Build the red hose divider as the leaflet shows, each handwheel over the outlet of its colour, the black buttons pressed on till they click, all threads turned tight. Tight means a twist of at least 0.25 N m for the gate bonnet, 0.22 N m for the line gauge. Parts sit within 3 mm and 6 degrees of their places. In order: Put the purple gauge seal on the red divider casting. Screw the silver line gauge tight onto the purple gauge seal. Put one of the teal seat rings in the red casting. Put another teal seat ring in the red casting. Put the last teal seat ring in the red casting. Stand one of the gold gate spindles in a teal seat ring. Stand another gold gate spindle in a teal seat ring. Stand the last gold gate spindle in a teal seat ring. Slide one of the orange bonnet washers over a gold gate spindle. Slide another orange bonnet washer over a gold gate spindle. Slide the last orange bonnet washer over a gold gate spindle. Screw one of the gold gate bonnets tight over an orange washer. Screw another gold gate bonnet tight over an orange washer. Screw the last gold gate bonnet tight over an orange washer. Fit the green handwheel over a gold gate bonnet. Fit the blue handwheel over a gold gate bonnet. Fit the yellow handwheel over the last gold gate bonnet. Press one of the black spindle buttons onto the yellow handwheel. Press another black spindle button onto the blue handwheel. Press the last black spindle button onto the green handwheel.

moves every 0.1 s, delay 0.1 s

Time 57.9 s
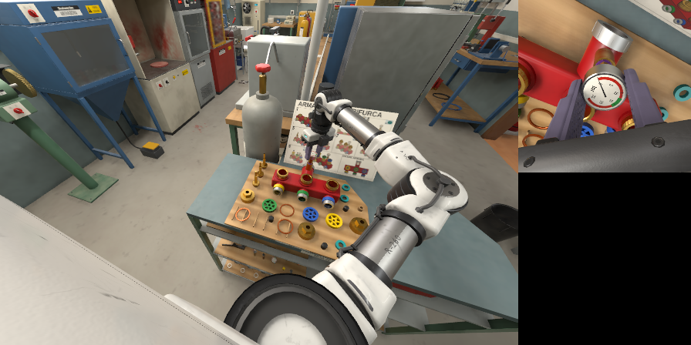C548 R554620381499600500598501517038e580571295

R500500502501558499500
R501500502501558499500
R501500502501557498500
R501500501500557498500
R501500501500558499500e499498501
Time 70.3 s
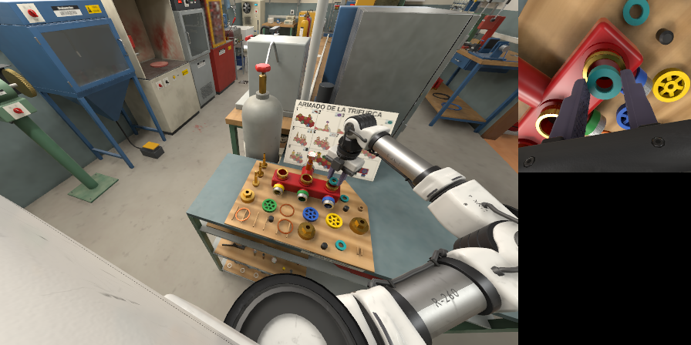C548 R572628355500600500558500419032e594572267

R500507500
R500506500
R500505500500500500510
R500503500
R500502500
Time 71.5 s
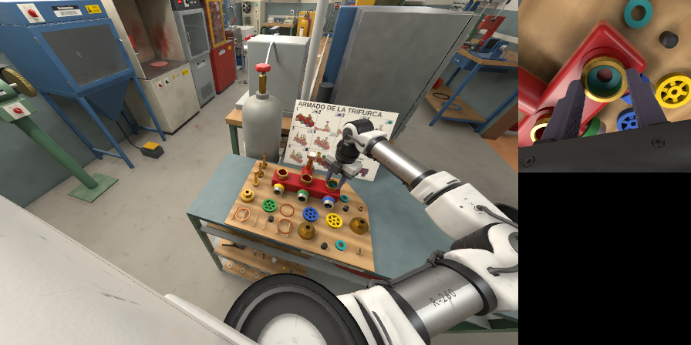C548 R572631355500600500558500419045e594573266

R514490497500515500500
R524496494500526500500
R532505492500533500500
R534514492500535500500
R525525494500527500500
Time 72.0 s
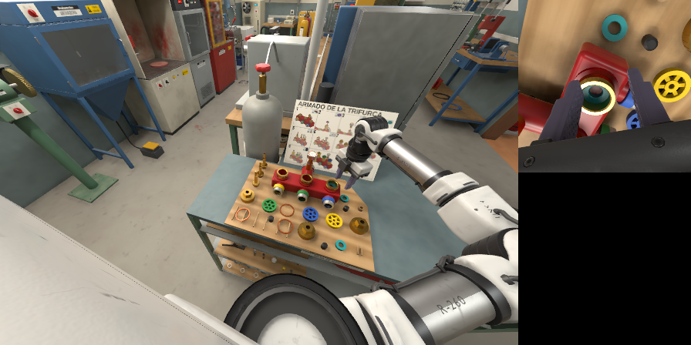C548 R583629352500600500522500402045e595572262

R515532496500516500500
R506529499
R502520500500502499500
R499510500
hold
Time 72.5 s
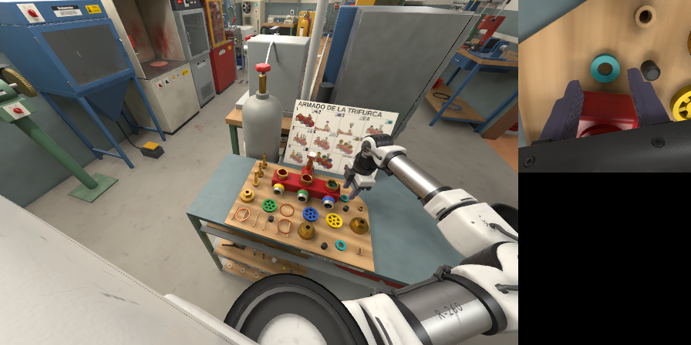C548 R589642351500600500501500400045e596578261

R500500500
hold
R500501500
R500507500
R501514501
R500517501
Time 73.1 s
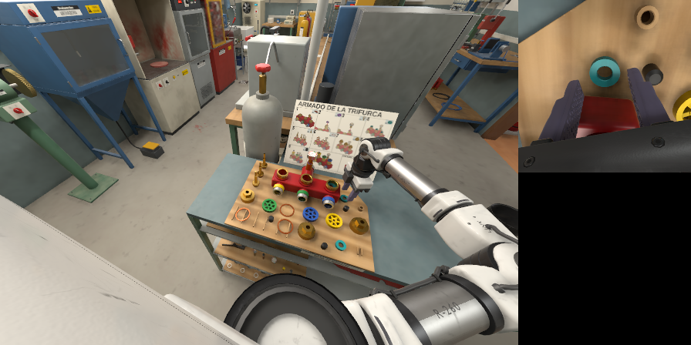C548 R589645351500600500501500400045e596579261

R500517500
R500511499e500509499
hold
hold
R500499500500500500483
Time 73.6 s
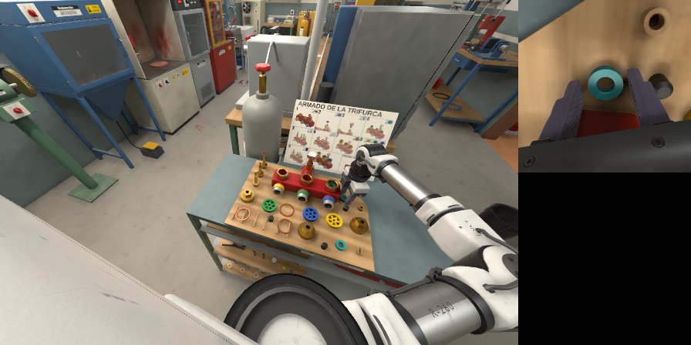C548 R589650351500600500501500400045e596582261

R500500500
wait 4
R500501500500500500496
hold
hold
R500493500
R500483500
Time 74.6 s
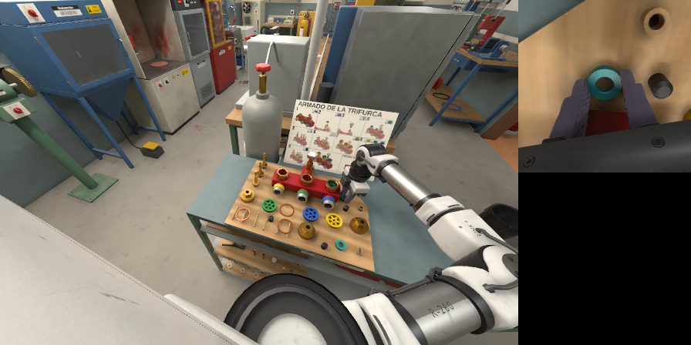C548 R589650351500600500501500400031e596582261

R499467501500499500500
R497457501500496500500
R491454503500489500500
R483460506500481500500
R473475509500470500500
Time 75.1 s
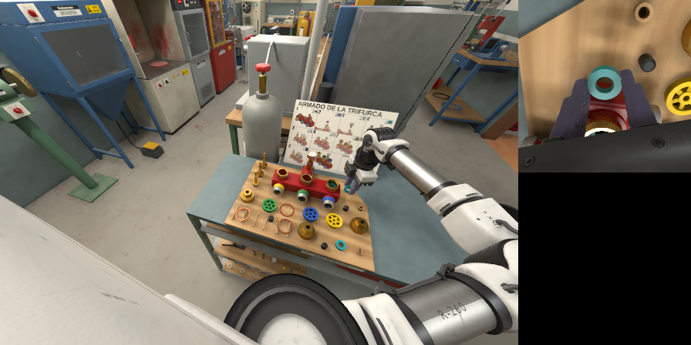C548 R585629352501600500516500401031e595572262

R466490510499462501500
R462498512499457501500
R459500513500455500500
R458501513500454500500e493506523
R459500512500454501500
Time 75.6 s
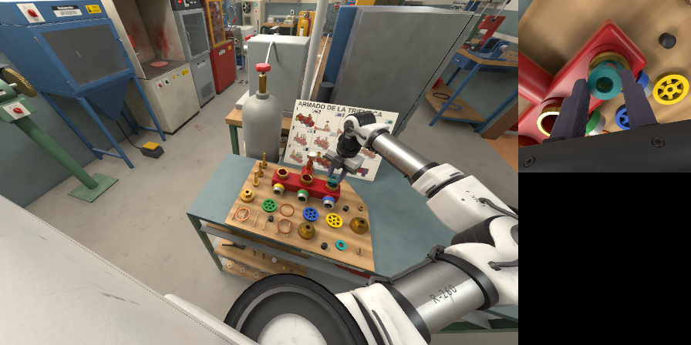C548 R567626358501600500575500433031e592571272

R461500512500456501500
R464500511500460501500
R473500508500469500500
R483500505500480500500
R492500503500491500500
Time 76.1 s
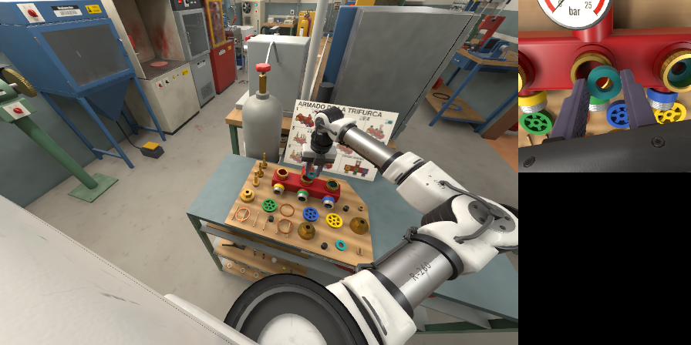C548 R550626363500600500600500496031e588573281

R497500501500497501500
hold
hold
R500504499
R500508499
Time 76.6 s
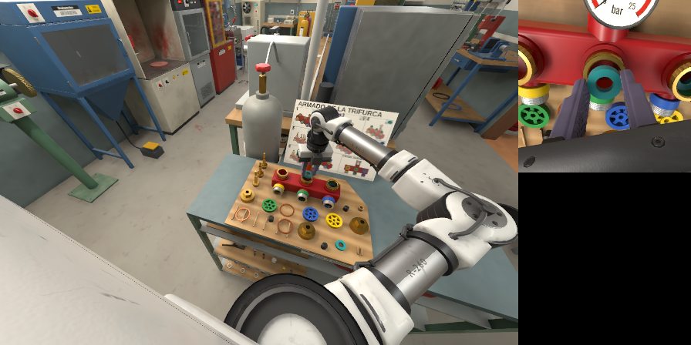C548 R548626363500600500600500501031e588573282

R500509499
R500507499
R500506499
R500505500500500499511
R500504500
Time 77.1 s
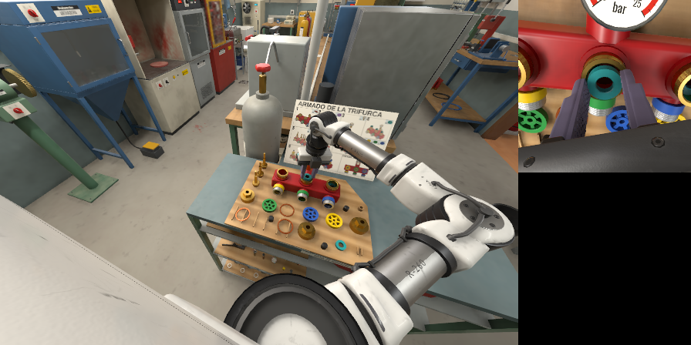C548 R548630363500600500600500501031e588575281

hold
hold
hold
hold
R501494496500500500503
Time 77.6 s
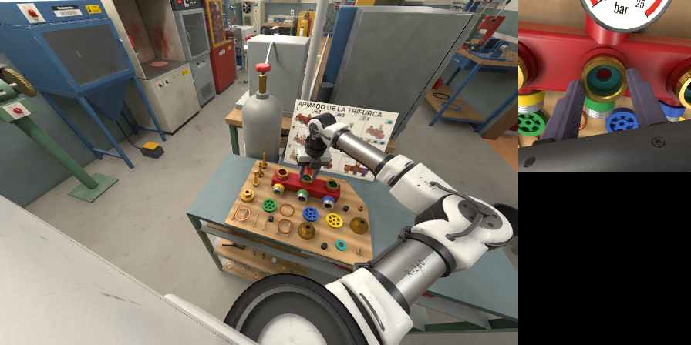C548 R548631363500600500600500501042e588575281

R504489490
R510491475
R514499461
R517507451
R518512448e516511446
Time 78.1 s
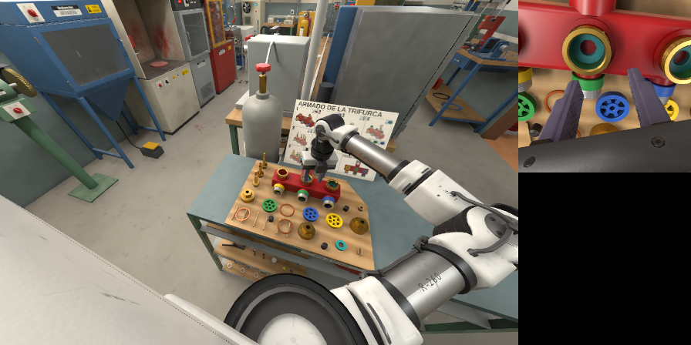C548 R552629351501600500600499501045e594574267

R519515446
R518515447
R518515447
R518515447500500501500
R518515447
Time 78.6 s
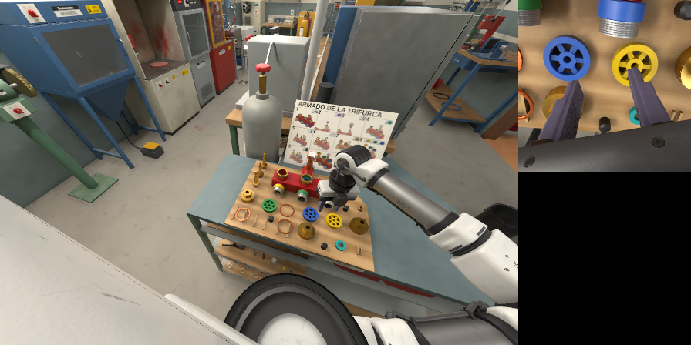C548 R562637323501600500600499501045e598579236

R517514451
R513511462
R508507475
R504504488
hold
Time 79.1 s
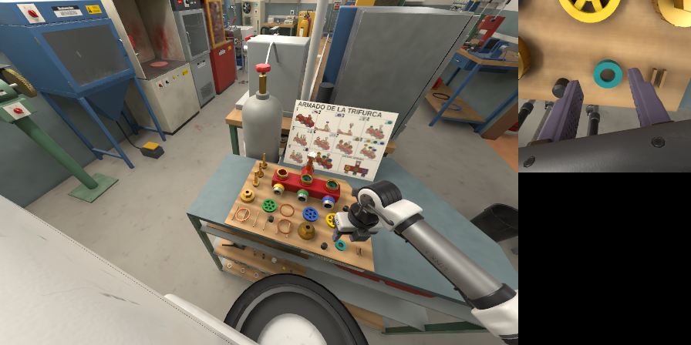C548 R569643303500600501600500501045e594581215

hold
hold
R500507501
R500515501
R500519501
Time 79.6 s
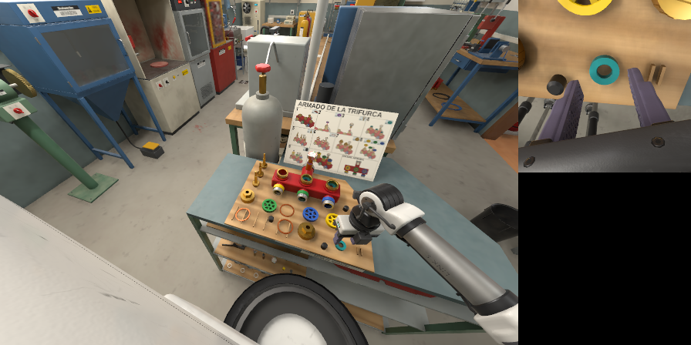C548 R569646303500600500600500501045e594583216

R499517501
R499510500e500508500
R500504500e500505499
Re500501499
R500499500500500500482
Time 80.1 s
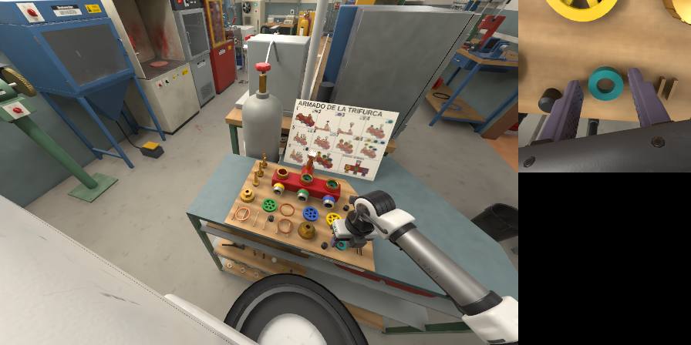C548 R569650303500600500600500501045e594584216

R500500500
R500501500
hold
hold
hold
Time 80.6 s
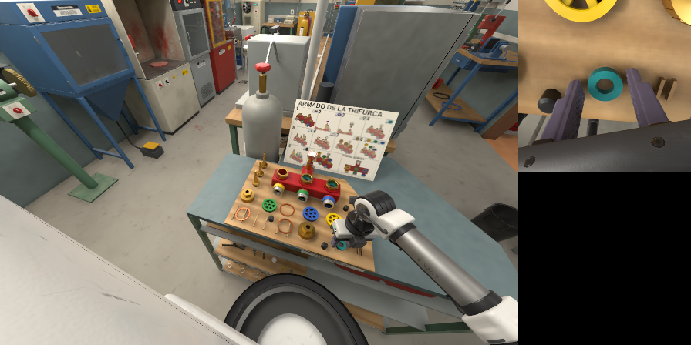C548 R569650303500600500600500501030e594585216

hold
hold
R499493502500498500500
R496486507500496500500
R488483519500488500500
R480484531500480500500
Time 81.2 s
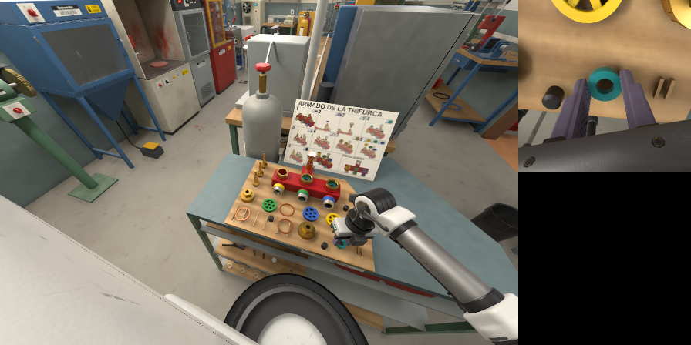C548 R567645307500600500600500509030e595582220

R474484540500474500500
R472485543500471500500
R471484544500470500500e501496561
R471484545500470500500
R471485545500470500500
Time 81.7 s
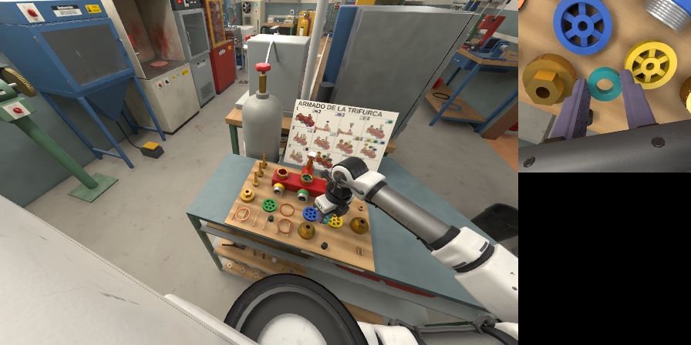C548 R554638326500600500585500552030e597579250

R471485545500471500500
R470485545500471500500
R470486546501470500500
R471487546501470500500
R471488545500470500500
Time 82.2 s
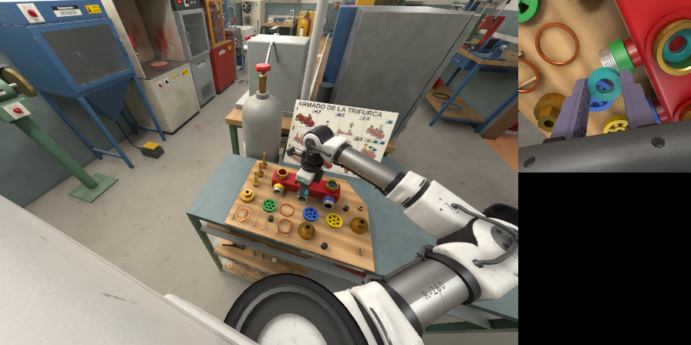C548 R537630352500600500541500591030e590575279

R471491544500471500500
R473495541500473500500
R480499531501479500500
R488500519501487500500
R495500509501494500500
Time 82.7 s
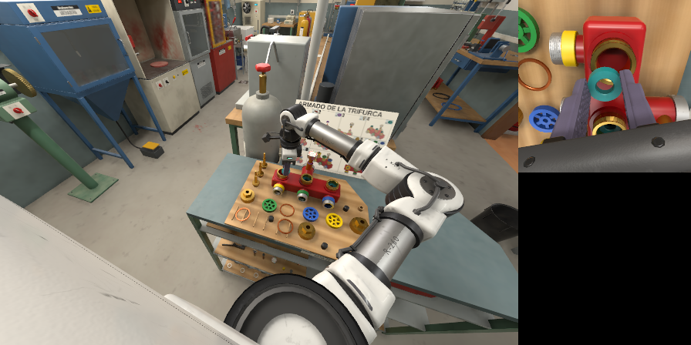C548 R525627370500600500502500600030e578574297

hold
hold
hold
hold
R499504499
R498508499
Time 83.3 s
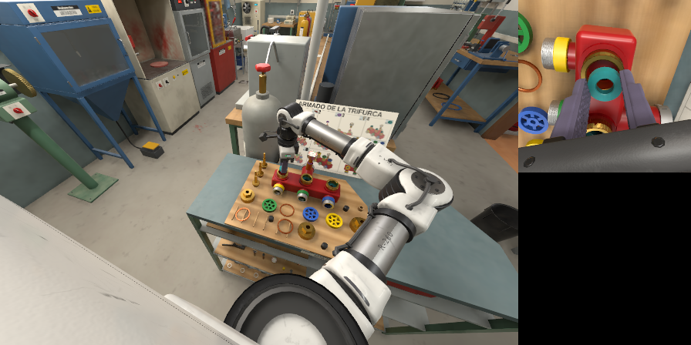C548 R524628371500600500499500600030e578574298

R499510499
R499508499500499500512
R500505499
R500502500
hold
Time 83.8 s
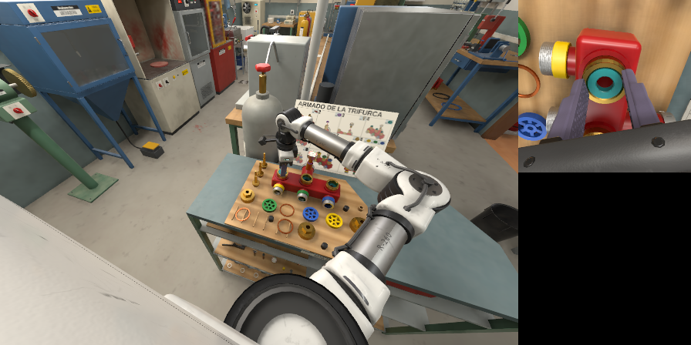C548 R524631371500600500498500600042e578576298

hold
hold
R499495501500500500488
R495490503
R485489509
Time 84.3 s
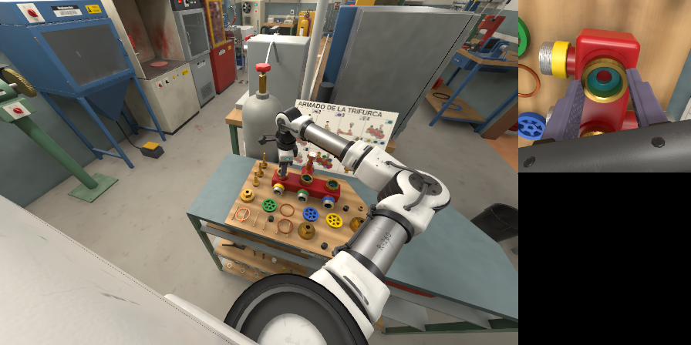C548 R522628372501600500498500600035e577575298

R473491515
R464493520
R461495522
R465499520
R471503516
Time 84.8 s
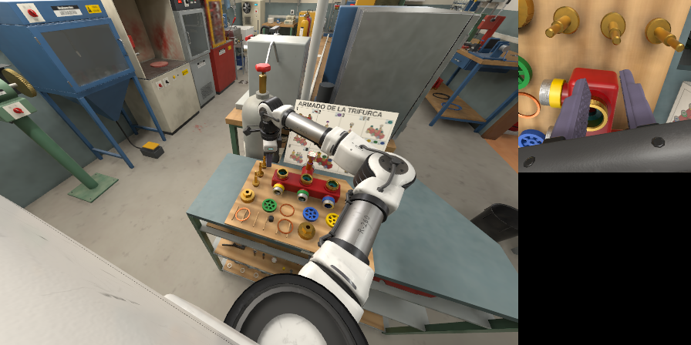C548 R506626381500600500498500600030e564573311

R482508510
R492511504
R499508501
R500503500
hold
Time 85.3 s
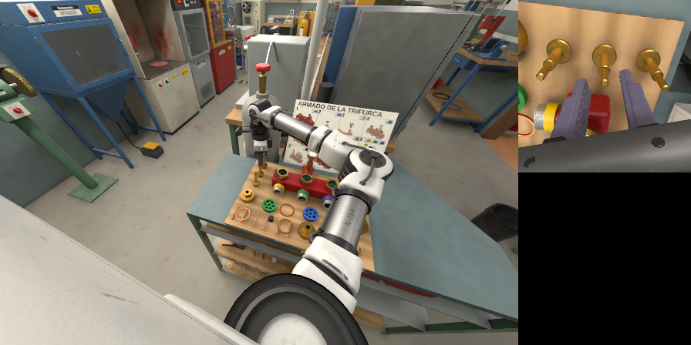C548 R501629383500600500498500600030e560575314

hold
R499505500e500508501
R498512501e499509501
R498522501e499511501
R499527500e500515501
R500522500e501511500
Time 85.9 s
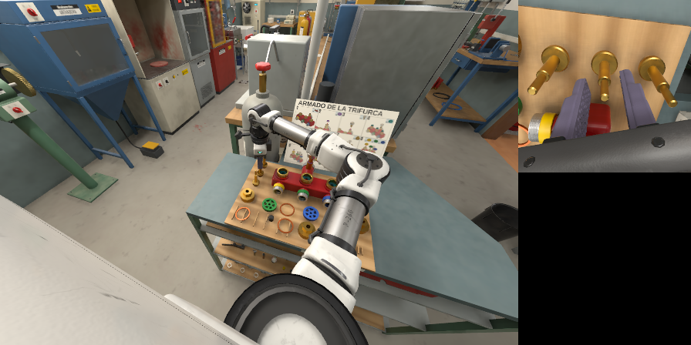C548 R501637383500600500498500600030e560579315

R500517500
R500510500
R500503500
hold
R500499500500500500477
hold
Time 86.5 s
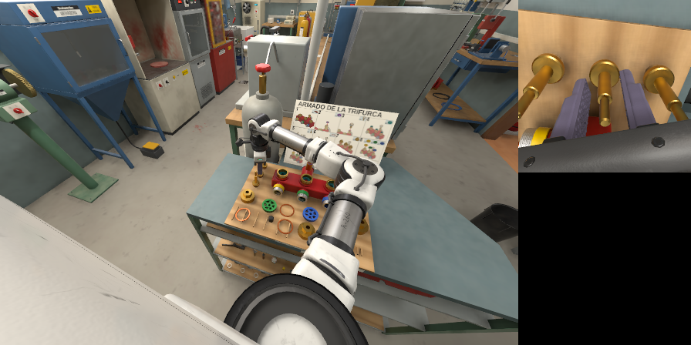C548 R501642383500600500498500600030e560582315

R500501500
hold
hold
hold
hold
R500500500500500500504
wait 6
R500493500
R501484500500499500500
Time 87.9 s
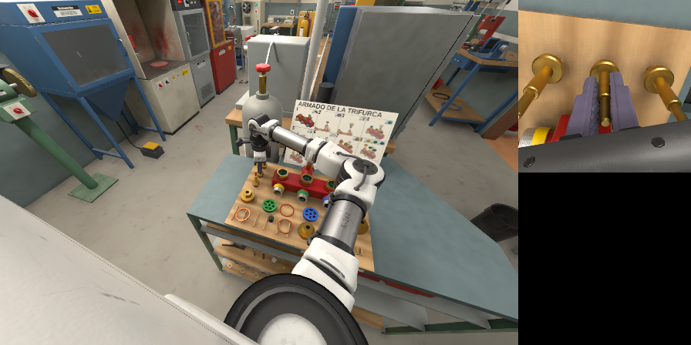C548 R501642383500600500498500600012e560582315

R505474497500492500500
R512468493500483500500
R520466489499470500500
R527468486499460500500
R530472485499456500500
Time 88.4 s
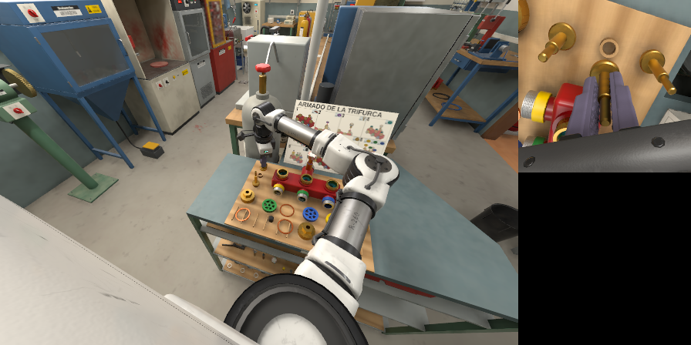C548 R507628380500600500467500594012e566574310

R530477484499455500500
R529486484499456500500
R527494485499459500500e519504480
R521498489499468500500e514507485
R513500493500479500500e509505490
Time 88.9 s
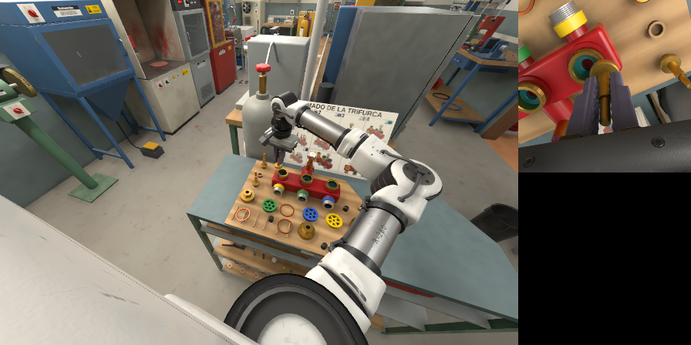C548 R522619372500600500411500545012e576573300

R506500496500490500500
hold
hold
hold
R500506500
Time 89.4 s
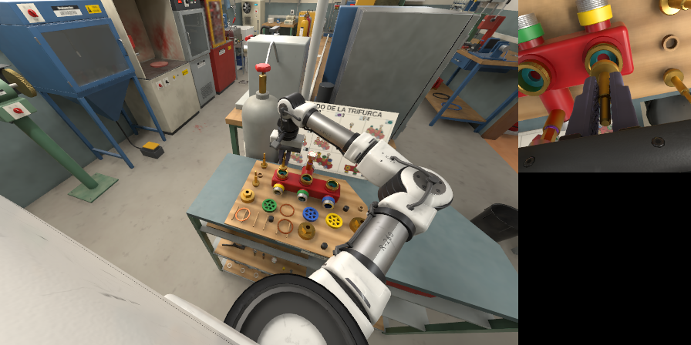C548 R524620371500600500406500533012e577574298

R500512499501500500500
R501516498
R501515498501500500500
R500513499
R500511500501500500510
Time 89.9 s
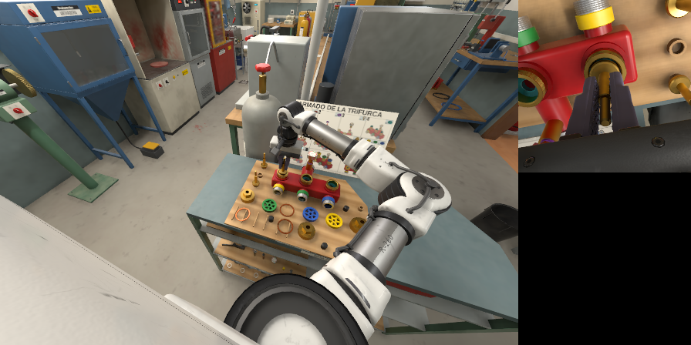C548 R524627370500600501406500533012e579577297

R500507500
R500503500500500500500
hold
hold
hold
R500491500
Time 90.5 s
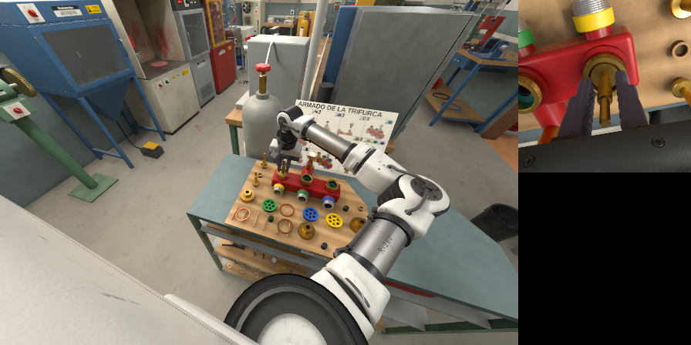C548 R524629370500600502406500533022e579578297

R500481500
R500468500
R497461500500500500509
R484469500
R470486499499500500500
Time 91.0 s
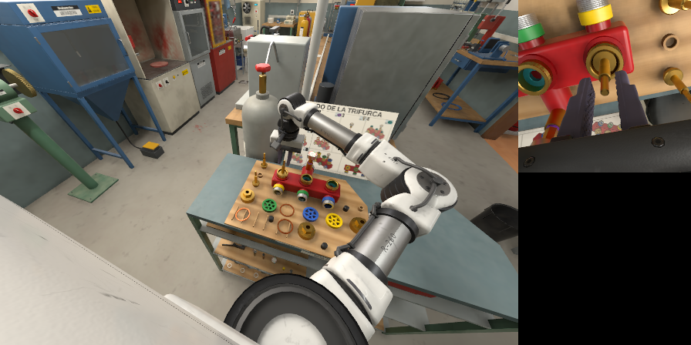C548 R523615370500600502406499533022e577570298

R458507499
R453521499499500500500
R453530499
R458531499
R472528499
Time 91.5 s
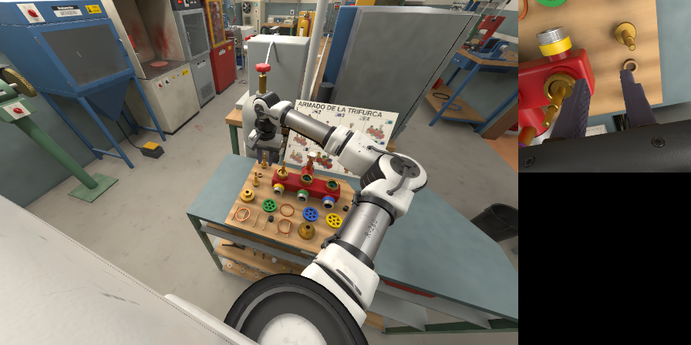C548 R501622370500600500406500533031e567574309

R487521499
R497512499
hold
hold
hold
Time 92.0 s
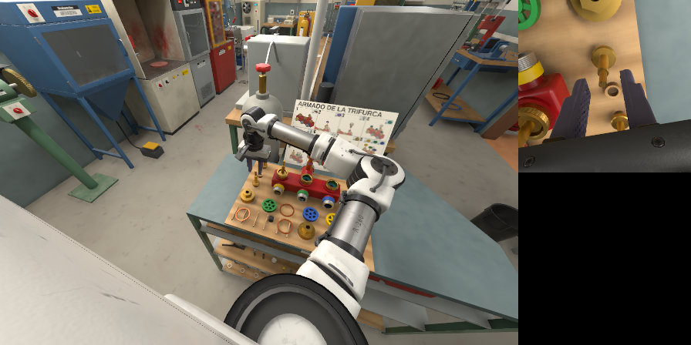C548 R496630369500600500406500533031e565576311

R501505500499500500500
R501512500
R501522500
R500527500
R500524499
R500516500
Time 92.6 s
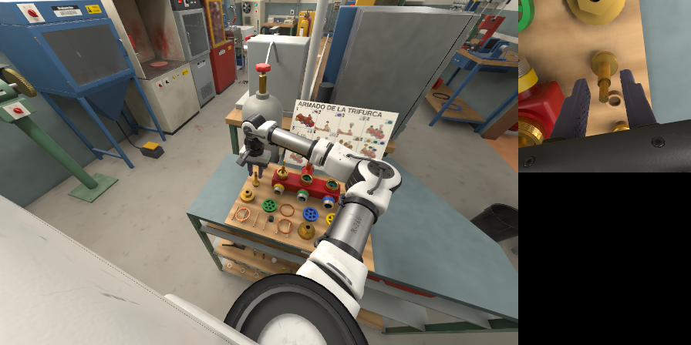C548 R496639369500600499406500533031e565581311

R500508499
hold
R500500500
R500500501500500500477
hold
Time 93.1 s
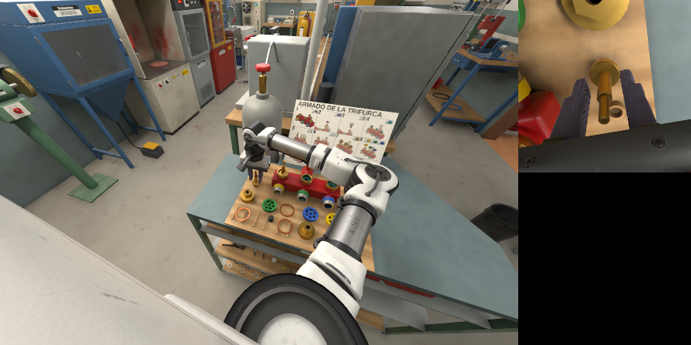C548 R496642369500600500406500533031e565582311

R500500500
hold
hold
hold
hold
R500500500500500500495
R500500500500500500504
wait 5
R500493500
R501485500e500496500
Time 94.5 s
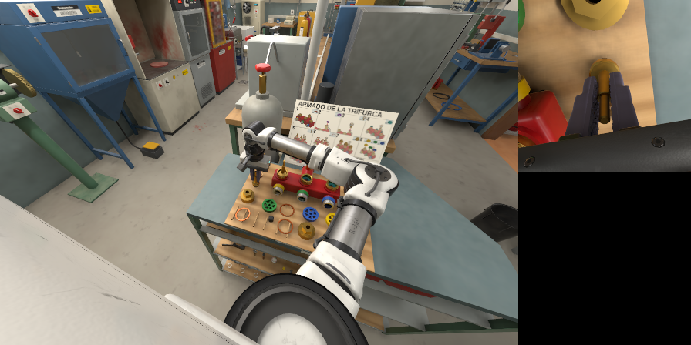C548 R496641369500600499406500533012e566582311

R507472499
R514462498
R523457498
R529458497
R532459496
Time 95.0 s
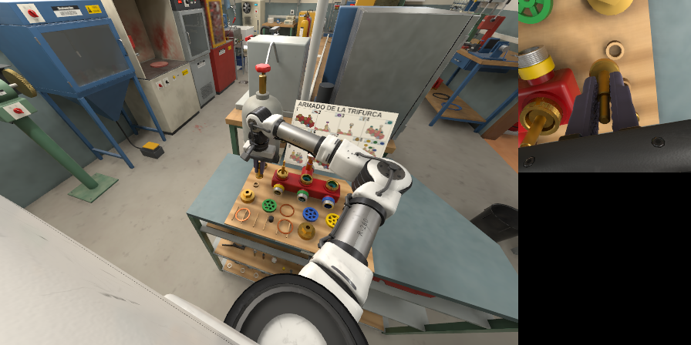C548 R505623368500600500406500533012e570574306

R532459496
R533460496e512476482
R534465496e512471478
R536479495e513480478
R538496495
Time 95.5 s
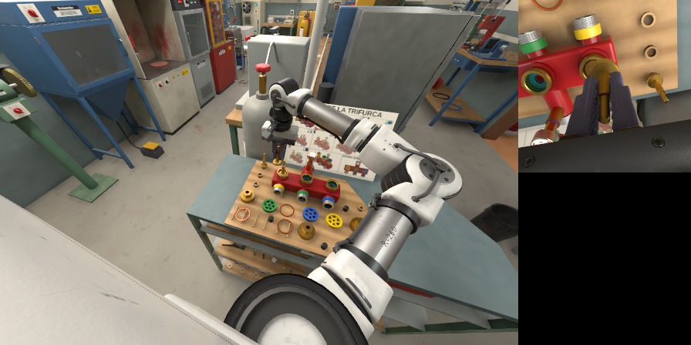C548 R521605366500600500405500533012e577562295

R540514495
R541525495
R540529494
R537527495
R528520496
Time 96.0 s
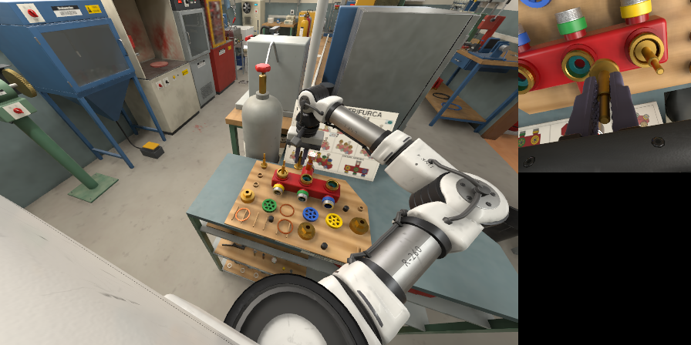C548 R541615363500600500405500533012e586569284

R518513498
R509506499
hold
hold
hold
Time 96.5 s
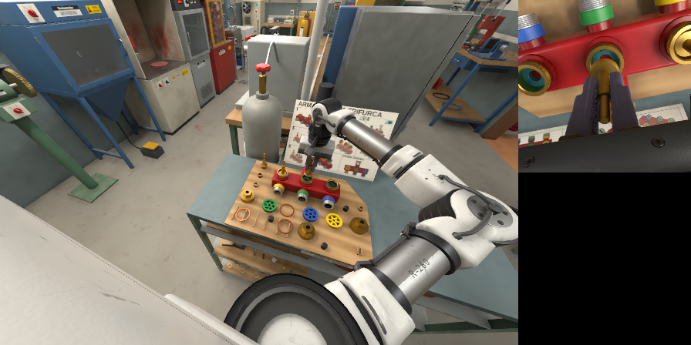C548 R548620363500600500406500533012e588571282

R499506500
R499512500
R500515500
R500514500
R500513499
R500511500501500500510
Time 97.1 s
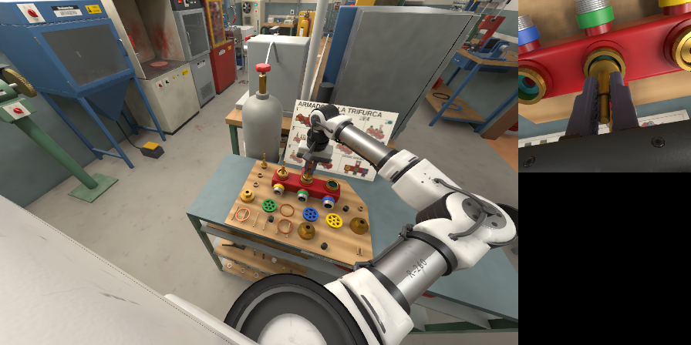C548 R548626363500600500406500533012e588574282

R500507500
R500503500500500500500
hold
hold
hold
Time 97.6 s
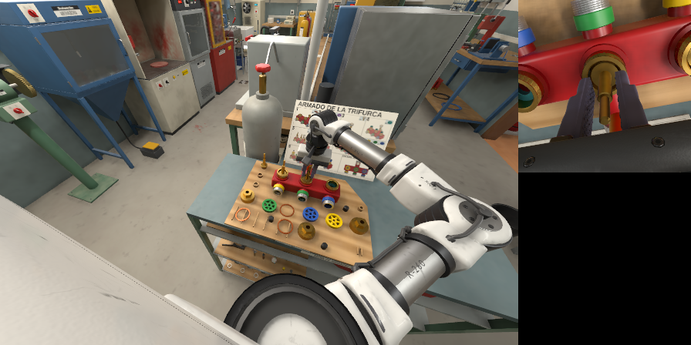C548 R548629363500600500406500533022e588575281

R500491500
R500481501
R500467501
R497460503500500500508
R487469511
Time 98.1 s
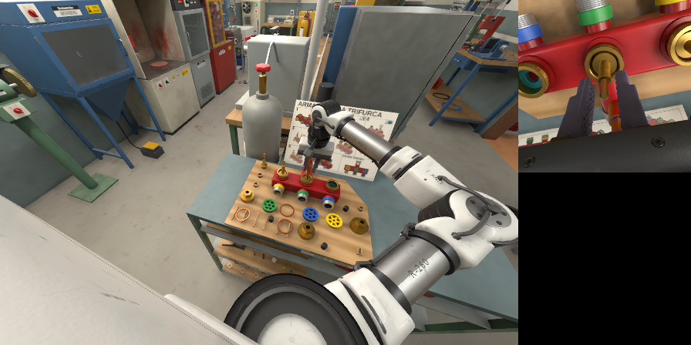C548 R548617363500600500406500533022e587569282

R476485520
R466501529
R460510533
R457515535
R457516536
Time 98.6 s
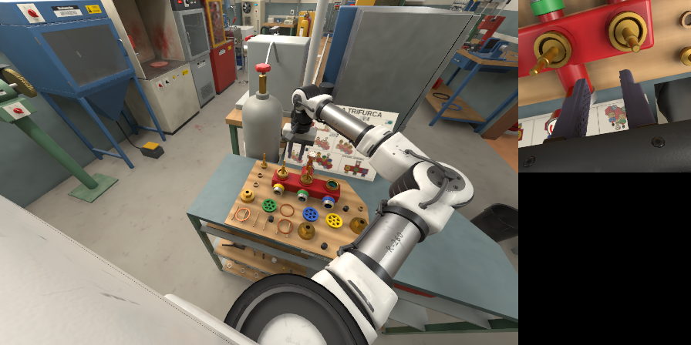C548 R530616378500600500406500533030e575568300

R457517536
R458517535
R460517533
R464517530
R476518520
